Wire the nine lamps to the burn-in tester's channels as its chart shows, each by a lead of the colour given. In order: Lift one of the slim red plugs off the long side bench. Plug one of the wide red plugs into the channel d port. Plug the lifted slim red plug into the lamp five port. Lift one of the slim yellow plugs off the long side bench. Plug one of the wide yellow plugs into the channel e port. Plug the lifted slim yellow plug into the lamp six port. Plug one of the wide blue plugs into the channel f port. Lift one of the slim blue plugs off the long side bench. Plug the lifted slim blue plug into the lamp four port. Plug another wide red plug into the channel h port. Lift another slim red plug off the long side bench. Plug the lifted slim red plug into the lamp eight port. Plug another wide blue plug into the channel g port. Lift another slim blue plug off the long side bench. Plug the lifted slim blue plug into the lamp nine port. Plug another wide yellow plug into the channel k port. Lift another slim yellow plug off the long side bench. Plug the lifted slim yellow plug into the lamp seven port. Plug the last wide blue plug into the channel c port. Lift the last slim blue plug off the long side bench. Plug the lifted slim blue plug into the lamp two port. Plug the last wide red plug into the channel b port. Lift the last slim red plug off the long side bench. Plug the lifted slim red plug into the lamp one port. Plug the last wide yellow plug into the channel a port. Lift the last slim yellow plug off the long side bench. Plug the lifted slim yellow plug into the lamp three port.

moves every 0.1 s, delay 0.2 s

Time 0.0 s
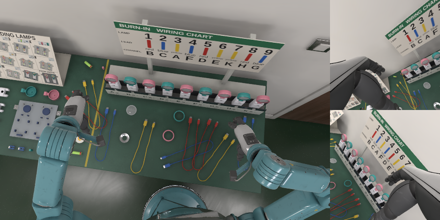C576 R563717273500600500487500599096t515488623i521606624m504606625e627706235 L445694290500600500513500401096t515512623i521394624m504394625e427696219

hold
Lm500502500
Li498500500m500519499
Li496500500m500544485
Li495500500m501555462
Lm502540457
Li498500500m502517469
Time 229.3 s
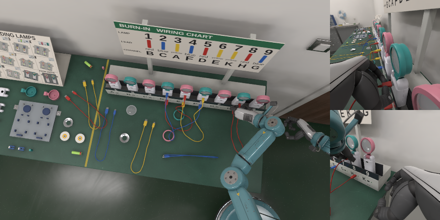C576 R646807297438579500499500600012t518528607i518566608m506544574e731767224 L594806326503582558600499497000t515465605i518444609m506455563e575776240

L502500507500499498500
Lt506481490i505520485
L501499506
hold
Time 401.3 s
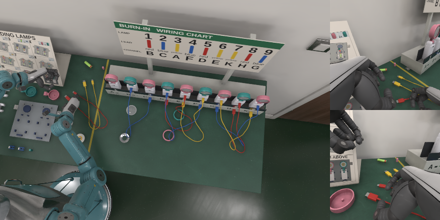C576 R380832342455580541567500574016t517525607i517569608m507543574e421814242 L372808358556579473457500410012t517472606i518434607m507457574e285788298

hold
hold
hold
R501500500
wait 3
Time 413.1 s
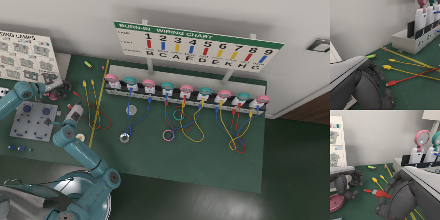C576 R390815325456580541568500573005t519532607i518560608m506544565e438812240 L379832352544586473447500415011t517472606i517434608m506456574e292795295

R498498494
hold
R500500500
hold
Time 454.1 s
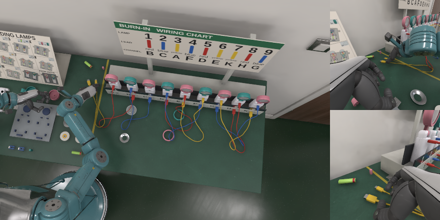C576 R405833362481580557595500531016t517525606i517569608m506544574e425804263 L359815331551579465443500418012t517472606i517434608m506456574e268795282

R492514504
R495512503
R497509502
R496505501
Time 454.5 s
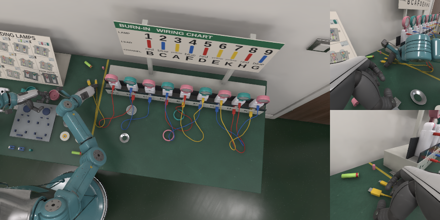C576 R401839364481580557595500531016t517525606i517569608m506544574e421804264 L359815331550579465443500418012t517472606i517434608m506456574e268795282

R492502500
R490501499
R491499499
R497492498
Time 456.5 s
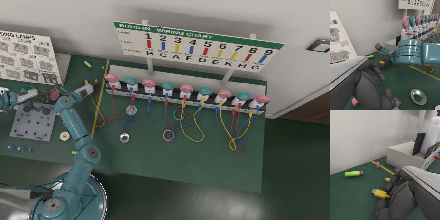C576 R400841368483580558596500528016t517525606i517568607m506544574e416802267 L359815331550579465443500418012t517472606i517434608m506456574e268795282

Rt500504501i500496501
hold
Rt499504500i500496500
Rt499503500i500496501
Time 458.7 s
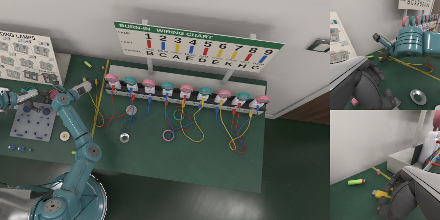C576 R400832368483580558596500528004t518533606i518560608m506544567e418800269 L359815331551579465443500418012t517472606i517434608m506456574e267795282

R501500499
R503499493500502500500t500502499i500497498
R505497484500505500500
R509494469500510500500m500500499
R514491456500513499500e515515481
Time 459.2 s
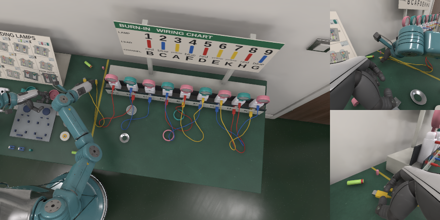C576 R401832366484580558597500526004t518533606i518560608m506544567e419802267 L359815331551579465443500418012t517472606i517434608m506456574e268795282

R518490449500515499500t500503499i501496498m500501498e517514478
R522492450500516500500i501495498m500501498e515513479
R528496461500515500500t500504498m500501498e515509481
R535500473500514499500t500505498i501494497m500500498e516505485
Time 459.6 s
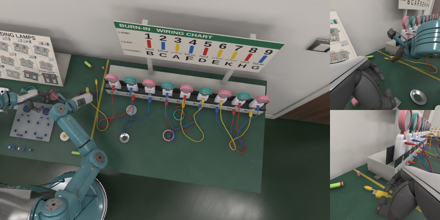C576 R406828350494580560599499510004t518533606i518560608m506544566e424807261 L359815331551579465443500418012t517472606i517434608m506456574e268795282

R540502483500512499500m500500498e518502487
R542504489499510500500e519500488
R541505494499509500500t500502499i500497499e517499490
R538506497500508499500m500500501e515498492
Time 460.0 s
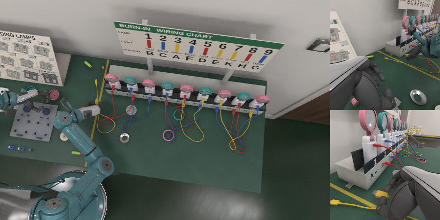C576 R423828337508579561599499489005t518533606i518560608m506545563e434810252 L359815331551579465443500418012t517472606i517434608m506456574e268795282

R531506503500505499500m500500502
R523506508500503500500t500503499
R514504508
R507503507
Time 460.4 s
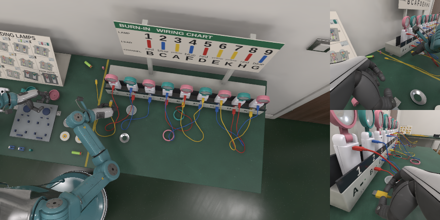C576 R438830336514579559598499479005t518533606i518560608m506545564e438808250 L359815331551579465443500418012t517472606i517434608m506456574e268795282

hold
hold
hold
R501500503t501504499i501495498m500499502
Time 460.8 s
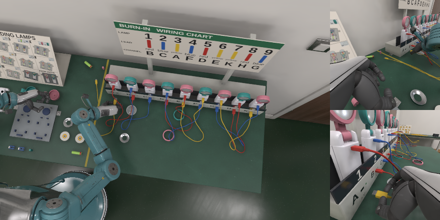C576 R441831339514579559598499478005t518533606i518560608m506545565e438808251 L359815331551579465443500418012t517472606i517434608m506456574e268795282

R501500506t501507497i502492496m500499501
R501500511501500501500t501510496i502490495m500500499
R502500514t501510495
R502499512501500501500m500501498
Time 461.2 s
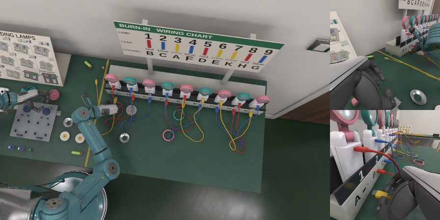C576 R441831341514579560598499478004t518533606i519559608m506544566e437807252 L359815331550579465443500418012t517472606i517434608m506456574e268795282

R501499508501500501500
Rm500500499
R500500501
hold
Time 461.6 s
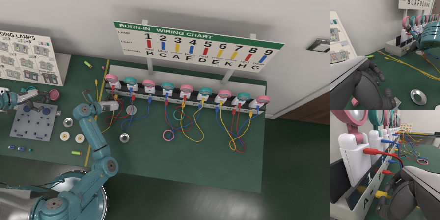C576 R442831345513579560598501478005t518533606i518560608m506545564e436806255 L359815331550579465443500418012t517472606i517434608m506456574e268795282

hold
R501500500499500499500
R501501500497499499500
R501501501
R500500502
R500500502
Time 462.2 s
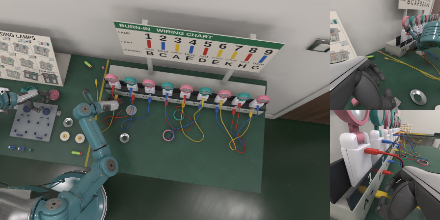C576 R442831345513580559598499479004t518533606i518560608m507545563e436806255 L359815331551579465443500418012t517472606i517434608m506456574e268795282

R500500502
R500500503
R500500503
R501500504t501512494i502488493m500500499
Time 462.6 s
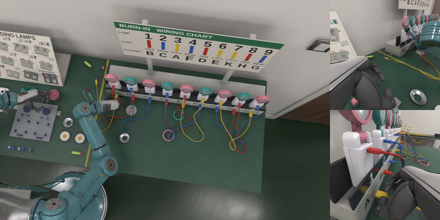C576 R442831346513580559598499479004t518533606i518560608m507545563e436806256 L359815331551579465443500418012t517472606i517434608m506456574e268795282

R501500504t502514493i503486492
Rt502516492i503484491
Rt503518490i504483489
Rt503519489i502481488
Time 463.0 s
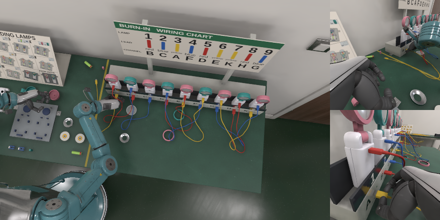C576 R442832346513580558598499479004t517533606i519560608m507545563e435806256 L359815331551579465443500418012t517472606i517434608m506456574e268795282

Rt503520488i503480487
R500500502t504521488
R500500502500500500500
R499500503498501500500
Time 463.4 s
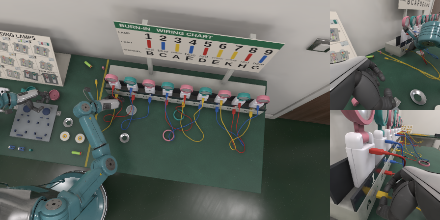C576 R442831347513580559598499479004t516533606i518560609m507545562e435805256 L359815331551579465443500418012t517472606i517434608m506456574e268795282

R499499504497502501500
R499499505
R500500506
R500500505500500500500
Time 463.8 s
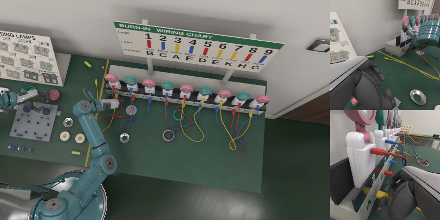C576 R442831347514582556597499477004t516534606i518560609m507545562e434805258 L359815331551579465443500418012t517472606i517434608m506456574e268795282

hold
hold
hold
hold
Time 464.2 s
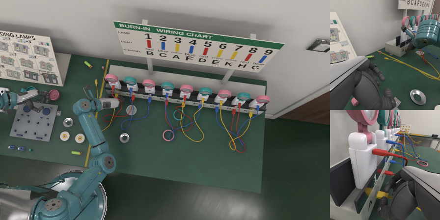C576 R442831347514582556597499477004t515534606i518560609m507545562e434804259 L359815331551579465443500418012t517472606i517434608m506456574e268795282

hold
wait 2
R499500504499502501500
R499500504498503501500
R499500505499502501500
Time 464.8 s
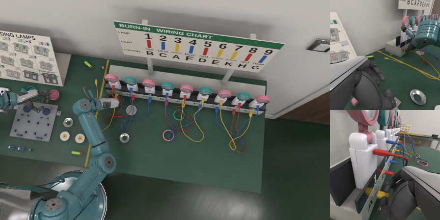C576 R442831347514582555597500475003t515534606i518560609m507545562e433804259 L359815331551579465443500418012t517472606i517434608m506456574e268795282

R500500506
R500500507
R500500507
R500500507
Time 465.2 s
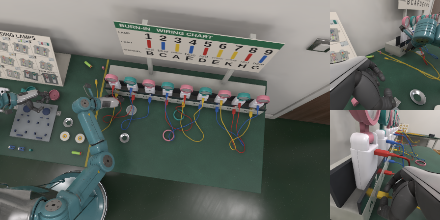C576 R442831348515583554596500473003t515534606i518560609m507545562e432804260 L359815331551579465443500418012t517472606i517434608m506456574e268795282

hold
hold
R499500502
R499500501t505520488
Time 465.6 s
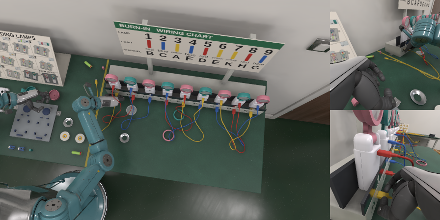C576 R442831349515583554596500473004t515534606i518560609m507545562e432803261 L359815331551579465443500418012t517472606i517434608m506456574e268795282

Rt504514492i503486490m500500503
Rt503502498i500498496m500499506
Rt502493500i499508498m500499511
Rt502491501i499509499
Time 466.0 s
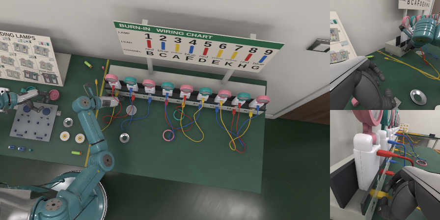C576 R442831349515583554596500474004t515534606i518560608m507544565e432803261 L359815331551579465443500418012t517472606i517434608m506456574e268795282

Rt501491502i499509501
Rt500496501i499503501
Rt500499500
Ri500499500
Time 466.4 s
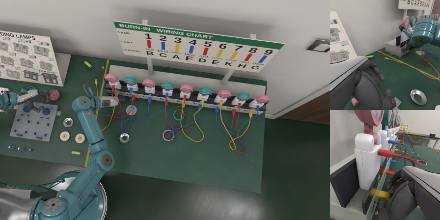C576 R442831349515583554596500474017t517525607i517569608m507544574e432803261 L359815331551579465443500418012t517472606i517434608m506456574e267795282

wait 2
R500498498
R499495496
R498488491e507499497
R495483486500499500500t500503500i500497500e510500494
R486483477500496500500t500502499i500497499e510505488
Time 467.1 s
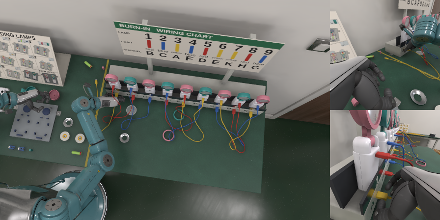C576 R442828347515583554596500474017t517525607i517569608m507544574e433803260 L359815331551579465443500418012t517472606i517434608m506456574e268795282

R477488469500493500500t501508497i502492497m500500498e509510482
R468495465501490500500t500500499i500499500m499500500e507513478
R464503469501488500500t501505499i501495499m500500499
R466506489501488500500t500498502i499503502m500500501
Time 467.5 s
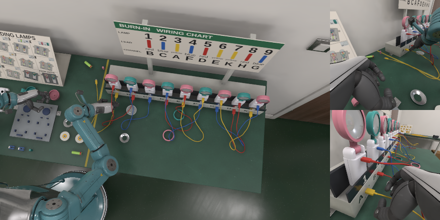C576 R434823337511582556598500481009t517530605i518563606m506544573e436805256 L359815331551579465443500418012t517472606i517434608m506456574e268795282

R470506513501489500500m500500501
R475506537500490500500i499503501
R479505553500490500500t500499500e480487530
R481504559501491500500e478482534
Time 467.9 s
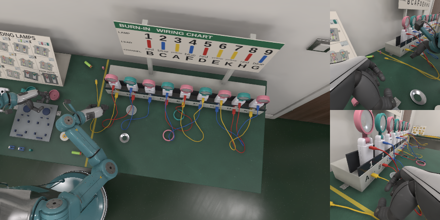C576 R419826339500582558600500500011t517529607i517566608m506544574e433809254 L359815331550579465443500418012t517472606i517434608m506456574e268795282

R483505558501492500500e475481532
R486509547501493500500e477483524
R490511534501495500500
R495511519501497501500
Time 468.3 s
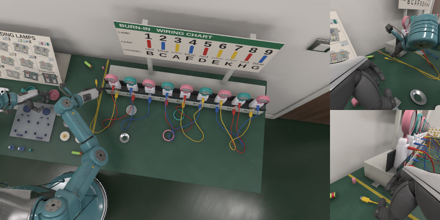C576 R412828360494582558599500510012t517528606i517566608m506544574e425803265 L359815331550579465443500418012t517472606i517434608m506456574e268795282

R498510507
R500506502
hold
R500500500
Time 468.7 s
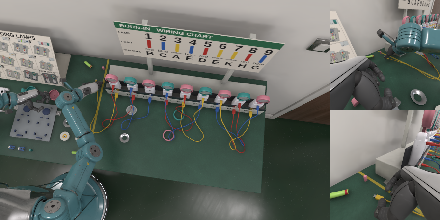C576 R410832367492581558599500514012t517528606i517566608m506544574e419799269 L359815331550579465443500418012t517472606i517434608m506456574e268795282

hold
R500501500
R501504502
R502508505
R504514508
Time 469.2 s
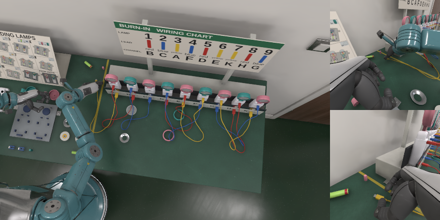C576 R410833367492581558599500514012t517528606i517566608m506544574e419799269 L359815331551579465443500418012t517472606i517434608m506456574e268795282

R504518511
R504517511
R502513509
R501508505
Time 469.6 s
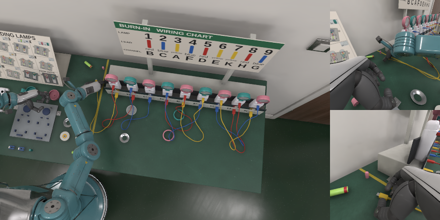C576 R412839371492581558599500514012t517528606i517566608m506544574e417798271 L359815331550579465443500418012t517472606i517434608m506456574e268795282

R500507503
hold
Rt500504501i501496501
Ri500496501
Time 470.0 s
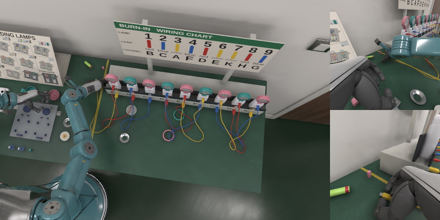C576 R412841373492581559599500514011t518529606i518565607m506543574e414796273 L359815331551579465443500418012t517472606i517434608m506456574e268795281

hold
Rt499503500i500496500
Ri500496501
Rt499502500i500496501
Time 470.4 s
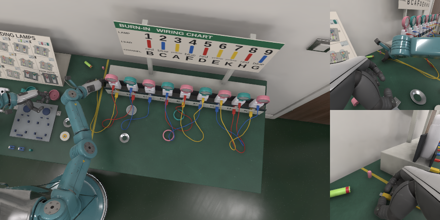C576 R412841374492581559599500514006t519532606i518562607m506544574e414796273 L359815331551579465443500418012t517472606i517434608m506456574e268795281

Rt499503500i500496501
Ri500496500
Rt499499500i500500501
Rt499501499i500499499m500500499
Rt500502498i501497498m500500497
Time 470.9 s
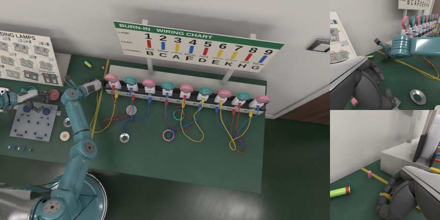C576 R412841374492581559599500514002t518534606i518558607m506543574e414796273 L359815331551579465443500418012t517472606i517434608m506456574e268795282

Rm500500497
R500504498t499503499m500500497
R500502499i500497500m500500497
R500495499
R500486499500501500500m500500497
